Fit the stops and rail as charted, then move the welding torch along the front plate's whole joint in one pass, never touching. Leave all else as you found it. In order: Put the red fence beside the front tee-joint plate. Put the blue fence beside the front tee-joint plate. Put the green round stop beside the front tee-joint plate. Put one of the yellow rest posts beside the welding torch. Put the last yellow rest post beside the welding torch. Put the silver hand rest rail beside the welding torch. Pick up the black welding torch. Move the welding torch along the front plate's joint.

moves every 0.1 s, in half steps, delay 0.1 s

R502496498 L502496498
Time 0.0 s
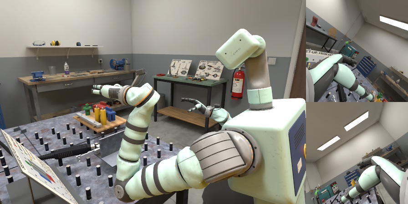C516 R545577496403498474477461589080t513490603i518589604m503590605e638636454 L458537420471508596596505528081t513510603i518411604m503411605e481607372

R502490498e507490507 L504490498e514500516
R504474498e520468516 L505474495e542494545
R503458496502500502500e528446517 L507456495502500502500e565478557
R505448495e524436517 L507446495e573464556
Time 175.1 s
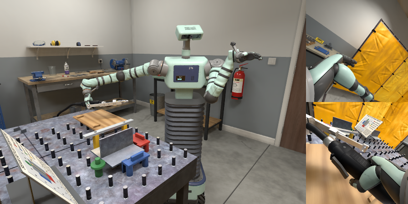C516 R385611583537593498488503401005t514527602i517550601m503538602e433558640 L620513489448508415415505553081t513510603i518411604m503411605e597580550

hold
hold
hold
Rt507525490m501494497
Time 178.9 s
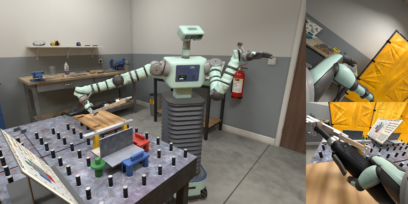C516 R402612550558580513516505401004t522527602i517550601m505537602e435561596 L653513519473508404404505527081t513510603i518411604m503411605e615580571

B483497570
Rt498524490i500494499m500494497 B485498564
B487498556
B489498545
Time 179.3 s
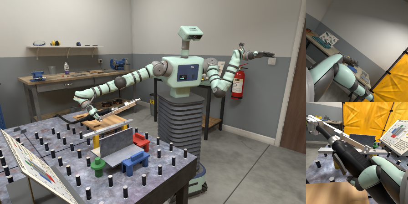C516 R417612529555580523532505406004t522527601i516551602m504537602e441561582 L669513542490508401401505510081t513510603i518411604m503411605e622580585

Rt498523491m501496498 B492499531
B496499517
B499497506
B500489503
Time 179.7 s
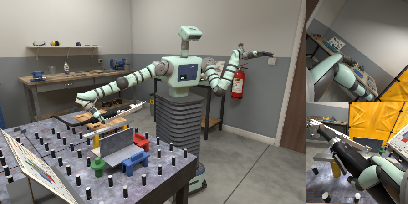C516 R425612520553580528540505408004t521527601i515552602m503537602e446561573 L676513554498508400400505502081t513510603i518411604m503411605e626580594

Rt497523491 B499477505
B499464508
B499454511
B499447514
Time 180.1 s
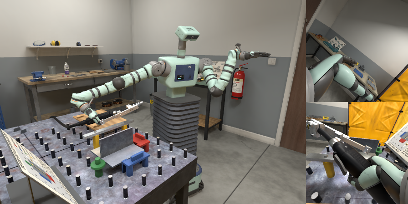C516 R415612511552581529542505409004t520527601i515552602m503537602e434561564 L665514551501508400400505499081t513510603i518411604m503411605e613580590

B499441516
B499438516
Rt496523492 B499438516
B499440516
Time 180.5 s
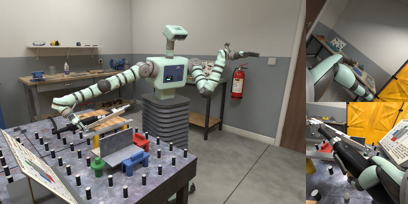C516 R397613492551580531546505411004t521527601i515552602m503537602e414561546 L645513544506508401400505495081t513510603i518411604m503411605e592580581

B499444515
Rt494524491i502491497 B499451513
B499461510
B499472507
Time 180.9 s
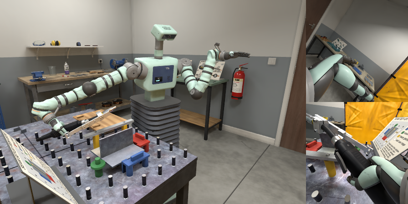C516 R383613475551580533548506413004t522527602i516552602m503536602e399561532 L629513538510508401401505491081t513510603i518411604m503411605e576580573

Rt492524491 B500485504
hold
hold
Rt491524491
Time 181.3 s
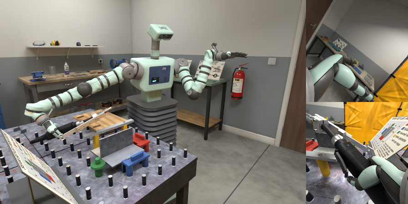C516 R382612473550580533549506413004t522527602i516552601m503536602e396561529 L628514537511508401401505490081t513510603i518411604m503411605e573580571

hold
hold
hold
hold
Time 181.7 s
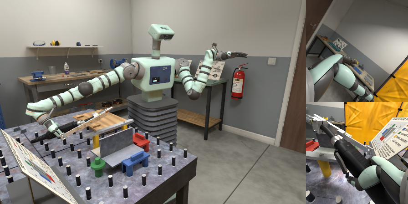C516 R382613473550580533549506413004t521527602i516552601m503536602e396561529 L627513537510508401401505490081t513510603i518411604m503411605e572580571

Rt491524491m501495498
hold
hold
R502492504500500500500t490524490m500496498
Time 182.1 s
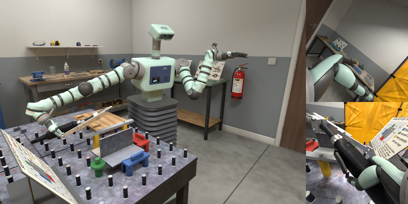C516 R382612473550580533549506413005t520527602i516552601m504538603e396561529 L627513537510508401401505490081t513510603i518411604m503411605e572580571

hold
R504488503
Rt493523491m501493496
hold
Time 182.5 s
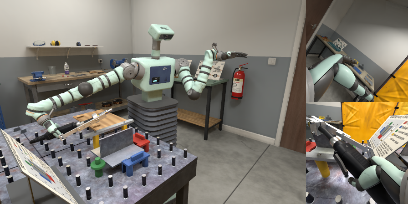C516 R382613473552579532545507411005t518527602i516552601m503538602e396562529 L627513537510508401401505490081t513510603i518411604m503411605e572580571

hold
hold
Rt493523491m501495498
R514486498496488500500
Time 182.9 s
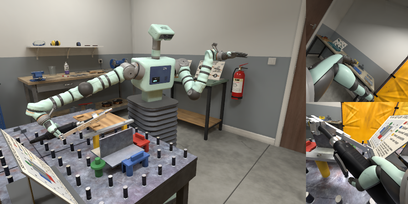C516 R382613473552579532545507411005t518527602i516552601m503537602e396562529 L627513537510508401401505490081t513510603i518411604m503411605e572580571

R533484486492482503500
R549482474489476507500m502493496
R558482467485472510500
R562482460485468508500e528510468
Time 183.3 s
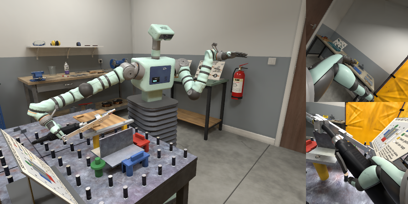C516 R389613468545583532552505415005t519527602i516552601m503536601e396564531 L627513537510508401401505490081t513510603i518411604m503411605e572580571

R563484456485466508500t491524490m501495498e537506455
R561490454483468510500
R549502456484470516500
R536514461484472520500t489524490m501496498
